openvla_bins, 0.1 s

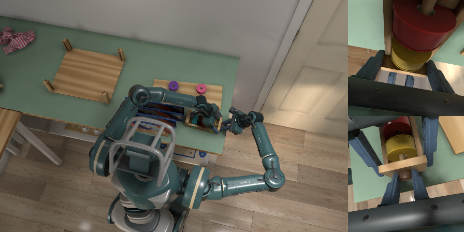R 258 51 1695, -58 20 79, 27 -87 42, 22. L 231 43 1695, 51 49 71, 27 -87 41, 77. Base. Camera 1601, -3 -43 -90

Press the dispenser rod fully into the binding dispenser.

128 128 128 128 128 128 0 128 128 128 128 128 128 156 128 128 128
